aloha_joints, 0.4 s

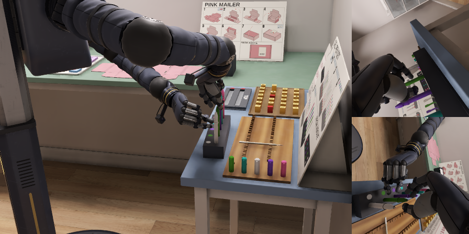R joints 61 86 -80 118 112 -43 -87, 416 -299 144, 37 2 -93, -8 100 -1, 20, tips 15 29 125, 24 64 125, 6 64 125, -10 40 66, -22 39 60. L joints 46 5 -94 84 -17 -4 -17, 409 -269 73, 70 -66 -26, 69 73 0, 9, tips 15 -30 124, 15 -64 126, 6 -43 71, -10 -40 63, -22 -40 56. Torso joints 740. Base. Camera -205 -1308 615, 40 83 -39, 89 -45 -5
[0.795, 0.088, -1.635, 1.467, -0.304, -0.062, -0.293, 0.10, 0.015, -0.030, 0.124, 0.015, -0.064, 0.126, 0.006, -0.043, 0.071, -0.010, -0.040, 0.063, -0.022, -0.040, 0.056, 1.062, 1.500, -1.404, 2.061, 1.960, -0.746, -1.518, 0.21, 0.015, 0.029, 0.125, 0.024, 0.064, 0.125, 0.006, 0.064, 0.125, -0.010, 0.040, 0.066, -0.022, 0.039, 0.060, 0.740, 0.000, 0.000, 0.000]

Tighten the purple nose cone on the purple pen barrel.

[0.819, 0.116, -1.617, 1.425, -0.295, 0.015, -0.282, 0.10, 0.015, -0.030, 0.124, 0.015, -0.064, 0.126, 0.007, -0.043, 0.074, -0.010, -0.041, 0.066, -0.022, -0.040, 0.058, 1.286, 1.199, -1.475, 1.733, 2.133, -1.403, -2.010, 0.21, 0.015, 0.029, 0.124, 0.024, 0.065, 0.125, 0.006, 0.064, 0.125, -0.010, 0.041, 0.066, -0.021, 0.039, 0.060, 0.740, 0.000, 0.000, 0.000]
